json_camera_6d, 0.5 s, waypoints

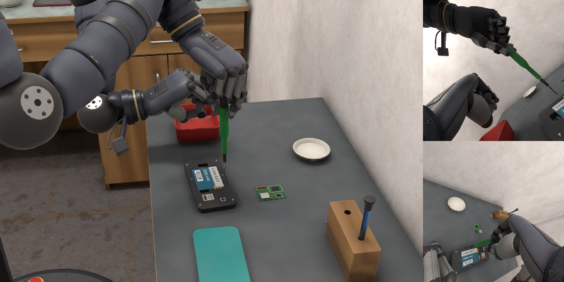R 19 -52 914, -1 89 45, 90 20 -39, 2, tips 17 35 124, 16 60 125, 6 45 63, -10 43 56, -22 42 50. L 11 -63 1042, 84 26 48, -51 71 50, 0, tips 21 -44 80, 18 -48 125, 6 -43 74, -10 -40 67, -22 -39 60. Base. Camera 1489, -1 -83 -56
{"right": {"position": [0.019, -0.052, 0.914], "rotation": [0.438, -0.401, 0.804, 0.899, 0.204, -0.388], "gripper": 0.002, "thumb": [0.017, 0.035, 0.124], "index": [0.016, 0.060, 0.125], "middle": [0.006, 0.045, 0.063], "ring": [-0.010, 0.043, 0.056], "little": [-0.022, 0.042, 0.050]}, "left": {"position": [0.011, -0.063, 1.042], "rotation": [0.207, 0.658, -0.724, -0.506, 0.705, 0.496], "gripper": 0.000, "thumb": [0.021, -0.044, 0.080], "index": [0.018, -0.048, 0.125], "middle": [0.006, -0.043, 0.074], "ring": [-0.010, -0.040, 0.067], "little": [-0.022, -0.039, 0.060]}, "base": [0.000, 0.000, 0.000]}

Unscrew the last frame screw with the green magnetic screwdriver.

{"right": {"position": [0.019, -0.052, 0.914], "rotation": [0.438, -0.401, 0.804, 0.899, 0.204, -0.388], "gripper": 0.000, "thumb": [0.016, 0.055, 0.116], "index": [0.020, 0.038, 0.116], "middle": [0.006, 0.045, 0.063], "ring": [-0.011, 0.042, 0.056], "little": [-0.022, 0.042, 0.050]}, "left": {"position": [0.011, -0.062, 1.042], "rotation": [0.207, 0.658, -0.724, -0.506, 0.705, 0.497], "gripper": 0.000, "thumb": [0.021, -0.044, 0.080], "index": [0.017, -0.048, 0.124], "middle": [0.006, -0.043, 0.075], "ring": [-0.010, -0.040, 0.067], "little": [-0.022, -0.039, 0.060]}, "base": [0.000, 0.000, 0.000]}
